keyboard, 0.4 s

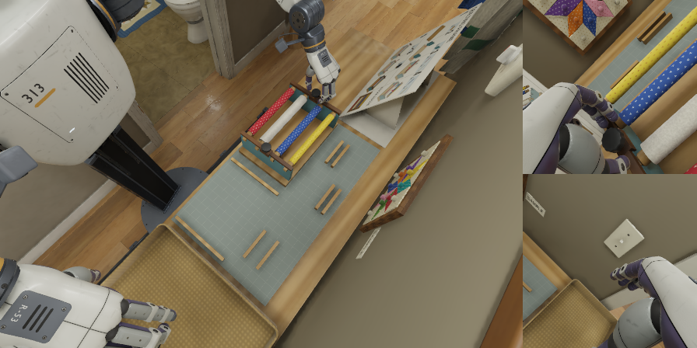R -178 366 -27, 0 100 0, 90 0 -44, 96, tips 15 -12 123, 21 106 124, 4 106 125, -13 107 122, -28 104 102. L 162 665 537, -1 100 0, -63 0 78, 44, tips 15 -18 124, 24 -76 126, 6 -76 125, -10 -40 66, -22 -39 60. Base. Camera 802, -2 93 37, 100 2 0

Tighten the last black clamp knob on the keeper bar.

L> q25
